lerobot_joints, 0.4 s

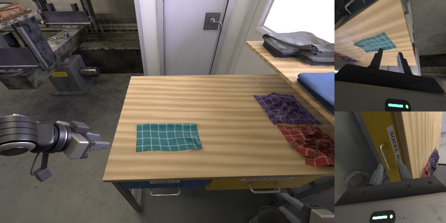R joints -16 87 -68 113 -70 -46 62, 229 -402 795, 74 6 -67, 67 -8 74, 40. L joints 91 80 -117 137 51 -42 35, 367 216 964, 46 -33 -82, 59 81 0, 40. Torso joints 482. Base. Head 0 46. Camera 121 0 1356, 70 0 -72, 0 -100 0
{"right_j1.pos": -16.1, "right_j2.pos": 87.4, "right_j3.pos": -68.4, "right_j4.pos": 112.7, "right_j5.pos": -69.7, "right_j6.pos": -45.7, "right_j7.pos": 62.0, "right_grip.pos": 36, "left_j1.pos": 91.3, "left_j2.pos": 80.1, "left_j3.pos": -116.8, "left_j4.pos": 137.2, "left_j5.pos": 51.0, "left_j6.pos": -42.5, "left_j7.pos": 34.8, "left_grip.pos": 36, "t1.pos": 481.8, "forward.pos": 0.0, "left.pos": 0.0, "turn_left.pos": 0.0, "pan.pos": 0.1, "tilt.pos": 45.8}

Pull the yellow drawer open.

{"right_j1.pos": -17.1, "right_j2.pos": 80.5, "right_j3.pos": -69.3, "right_j4.pos": 102.2, "right_j5.pos": -75.8, "right_j6.pos": -48.3, "right_j7.pos": 61.8, "right_grip.pos": 36, "left_j1.pos": 90.6, "left_j2.pos": 81.0, "left_j3.pos": -116.3, "left_j4.pos": 138.1, "left_j5.pos": 47.9, "left_j6.pos": -43.3, "left_j7.pos": 39.1, "left_grip.pos": 36, "t1.pos": 481.8, "forward.pos": 0.0, "left.pos": 0.0, "turn_left.pos": 0.0, "pan.pos": 0.1, "tilt.pos": 45.8}
